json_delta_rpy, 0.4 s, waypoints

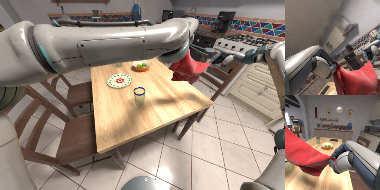R 614 -397 293, 10 66 -75, 94 17 28, 0, tips 16 46 119, 21 57 122, 4 54 122, -13 52 120, -28 54 107. L 546 -200 429, 64 -39 -66, -57 34 -75, 0, tips 17 -46 118, 22 -59 122, 4 -55 122, -12 -53 120, -28 -55 107. Camera 133 -3 540, 73 -3 -69, -4 -100 0

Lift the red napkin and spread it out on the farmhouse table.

{"right": {"position": {"x": 9.2, "y": -20.4, "z": 40.0}, "rotation": {"roll": -9.6, "pitch": -11.9, "yaw": -0.9}, "thumb": {"thumb_x": 1.4, "thumb_y": 6.2, "thumb_z": -2.5}, "index": {"index_x": -0.2, "index_y": -8.4, "index_z": -2.5}, "middle": {"middle_x": 0.0, "middle_y": 0.1, "middle_z": -0.2}, "ring": {"ring_x": 0.0, "ring_y": 0.6, "ring_z": 0.0}, "little": {"little_x": 0.1, "little_y": -0.1, "little_z": 0.3}}, "left": {"position": {"x": -9.8, "y": 5.3, "z": -25.0}, "rotation": {"roll": 2.1, "pitch": 3.1, "yaw": 8.4}, "thumb": {"thumb_x": 0.9, "thumb_y": -11.2, "thumb_z": -5.2}, "index": {"index_x": -1.3, "index_y": 11.7, "index_z": -4.1}, "middle": {"middle_x": -0.4, "middle_y": 3.0, "middle_z": -2.5}, "ring": {"ring_x": 0.0, "ring_y": 0.1, "ring_z": 0.0}, "little": {"little_x": 0.1, "little_y": 0.1, "little_z": 0.3}}}
